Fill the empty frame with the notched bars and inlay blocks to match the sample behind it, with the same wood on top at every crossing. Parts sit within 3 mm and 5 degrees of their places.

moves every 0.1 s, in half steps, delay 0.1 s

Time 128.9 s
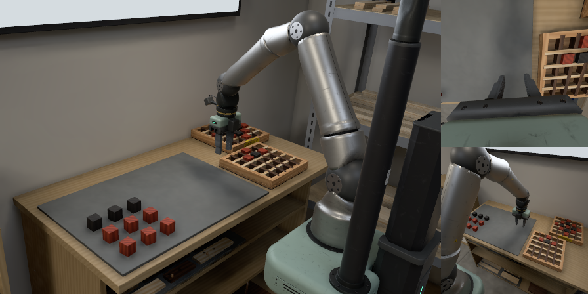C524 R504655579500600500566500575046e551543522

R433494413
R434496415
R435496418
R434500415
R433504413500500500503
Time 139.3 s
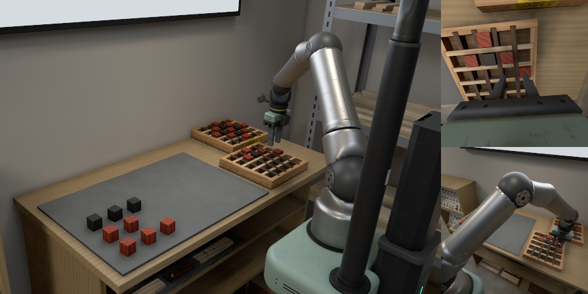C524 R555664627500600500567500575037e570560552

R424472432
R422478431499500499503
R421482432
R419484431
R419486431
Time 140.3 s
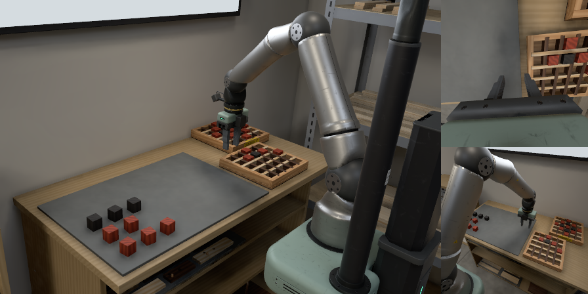C524 R511655589500600500567499575043e554545528

R419496431
R419498431
R419498428
R421500429
R419502431
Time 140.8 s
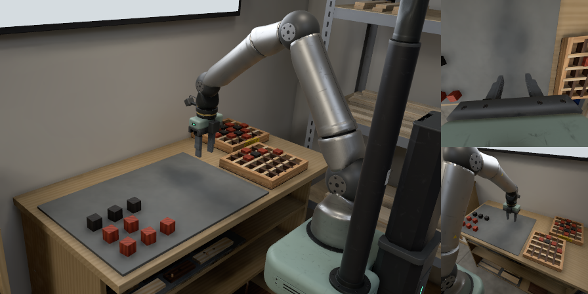C524 R487654568500600500567500575047e544544519

R419504431
R419504431
R419504431
R419506431
R418510430
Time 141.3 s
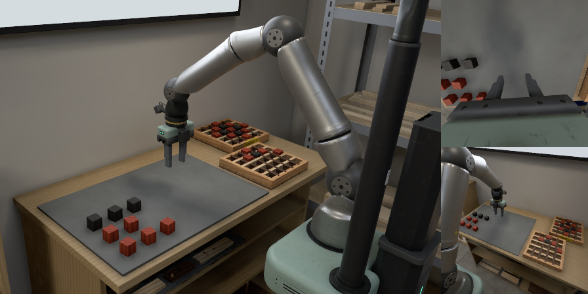C524 R465655549500600500567500575047e532548514

R421512429500500500500
R425516434
R431518439
R441524451
R455530461
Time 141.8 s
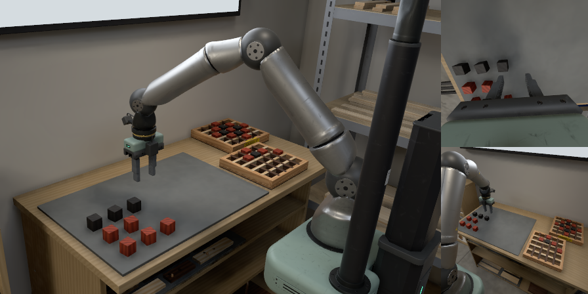C524 R445660532500600500567500575047e519556508

R472534474
R488536489
R496532499
R500522500
R500512500e500504508
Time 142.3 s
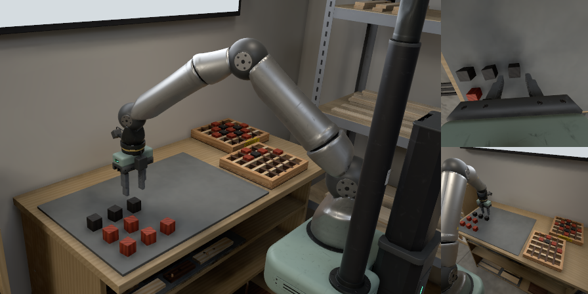C524 R441669528500600500567500575047e514561508

hold
hold
hold
R499512501500502500500
R497526503
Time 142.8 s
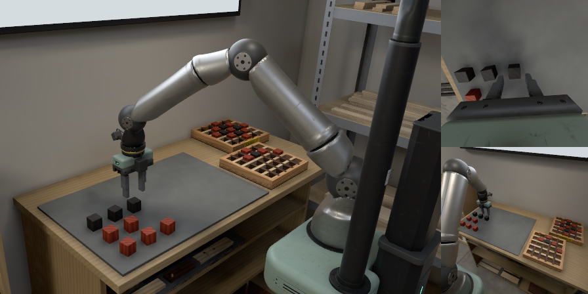C524 R441670528500600500567500574047e514561509

R499532501
R501528501
R500522500
R500516500
hold
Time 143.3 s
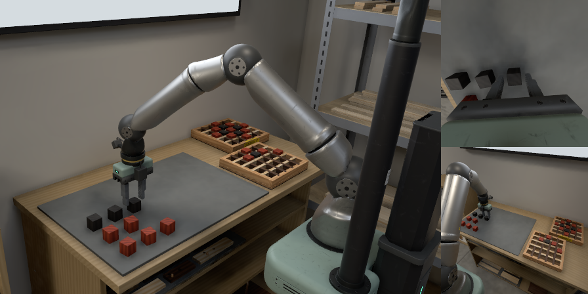C524 R441677529500600500567500574047e511565510

hold
R500500500500500500460
R500500500500500500460
R500500500500500500465
hold
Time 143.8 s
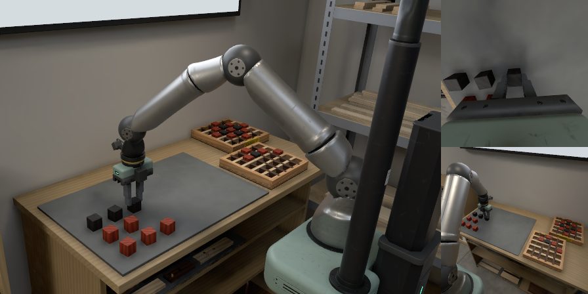C524 R441677529500600500567500574030e511565510

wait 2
R500482500
R501462501
R507442504
R513432512
R538436532
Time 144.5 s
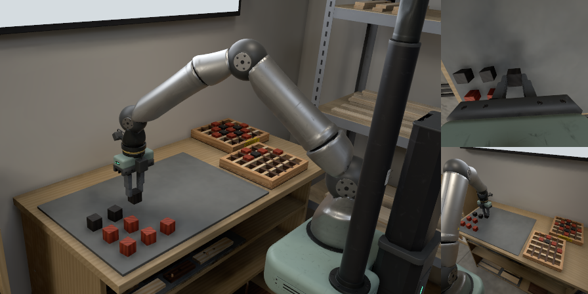C524 R442665530500600500567500574030e516559509

R564448554
R578462566
R582472568
R583480569
R583484569
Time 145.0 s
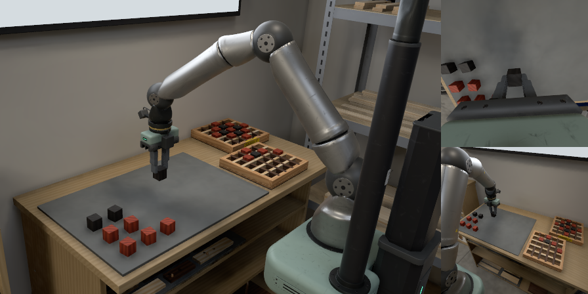C524 R463655547500600500567500574030e532548513

R583486572
R583488572
R583490572
R583494569
R583494569
